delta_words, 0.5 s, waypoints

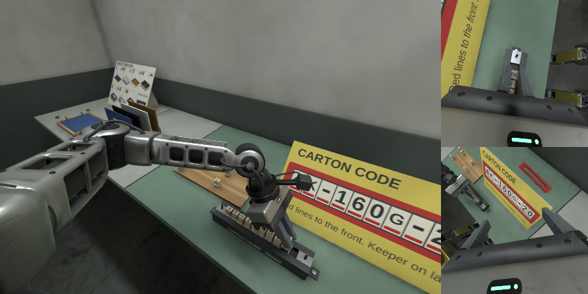R 451 159 129, -23 79 57, 93 0 37, 110. L 155 404 233, 46 82 -34, -59 0 -81, 14. Base. Head 29 34. Camera 473, 0 55 83, 100 0 0

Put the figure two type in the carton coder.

R right 0 tipaway 0 L right 1 down 12 near 1 close 4 B500500500
